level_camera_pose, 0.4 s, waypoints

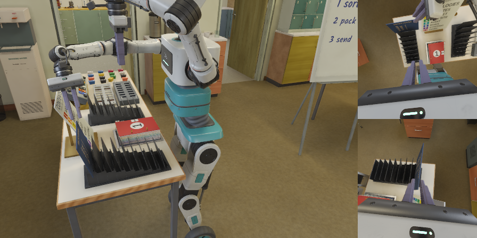R -407 491 886, 27 85 -44, -93 12 -34, 18. L -214 273 939, 0 100 -1, -35 1 94, 14. Base. Camera 1540, 1 49 87, 100 -3 0
R398623472527585456407512466018 L446568485500600499465501594014 B500500500

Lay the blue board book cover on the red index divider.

R401632472526586456406511467018 L446568485500600500466500594014
